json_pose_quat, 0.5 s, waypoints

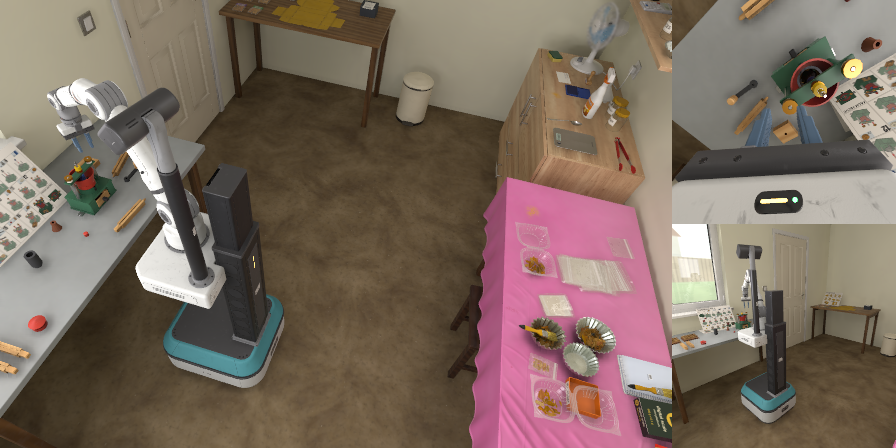R 585 -197 260, 0 0 -100, 50 87 0, 33. Base. Camera -667 831 1441, 12 -63 -77, -96 -27 7
{"arm": {"position": [0.585, -0.197, 0.260], "rotation": [0.002, -0.258, -0.966, 0.000], "gripper": 0.033}, "base": [0.000, 0.000, 0.000]}

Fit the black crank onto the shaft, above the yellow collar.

{"arm": {"position": [0.559, -0.288, 0.190], "rotation": [0.003, -0.606, -0.795, 0.003]}}
